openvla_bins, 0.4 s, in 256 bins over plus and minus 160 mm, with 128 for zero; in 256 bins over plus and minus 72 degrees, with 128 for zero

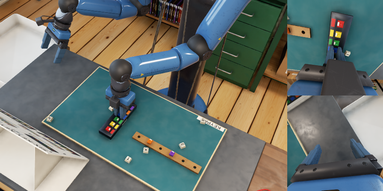R -377 -174 1331, -43 77 48, -62 -63 46, 94. L -86 65 1215, -6 65 76, -85 -43 31, 14. Base. Camera 1015, 6 -65 -76

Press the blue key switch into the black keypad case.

128 128 128 128 128 128 255 128 130 130 128 128 128 81 128 128 128
